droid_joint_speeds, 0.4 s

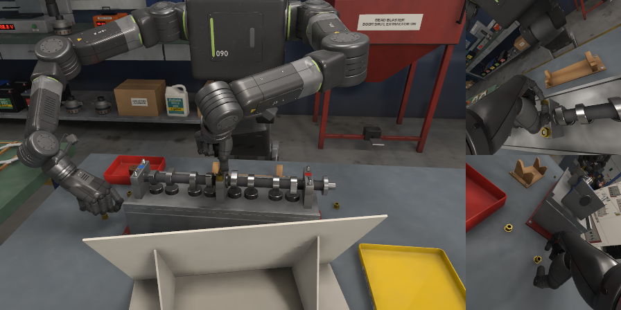R joints 73 56 -101 73 131 -57 -94, 450 -311 20, 0 1 -100, 0 100 1, 23, tips 16 21 106, 17 73 108, 7 43 74, -10 40 66, -22 39 59. L joints 86 11 -96 67 124 -92 -107, 417 3 159, 0 0 -100, 95 32 0, 2, tips 19 -34 106, 19 -57 108, 6 -45 63, -10 -42 56, -22 -42 51. Torso joints 342. Base. Camera 1079 127 582, -86 -13 -50, -13 99 -2

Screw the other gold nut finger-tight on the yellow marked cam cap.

[0.00, 0.00, 0.00, 0.00, 0.00, 0.00, 0.01, 0.76, 0.000, 0.000, 0.000, 0.000, 0.000, 0.000, 0.000, 0.000, 0.000, 0.000, 0.000, 0.000, 0.000, 0.000, 0.000, 0.07, -0.28, -0.14, -0.19, -0.14, -0.42, -0.83, 1.00, 0.000, 0.000, 0.000, 0.000, 0.000, 0.000, 0.000, 0.000, 0.000, 0.000, 0.000, 0.000, 0.000, 0.000, 0.000, 0.000, 0.000, 0.000, 0.000]
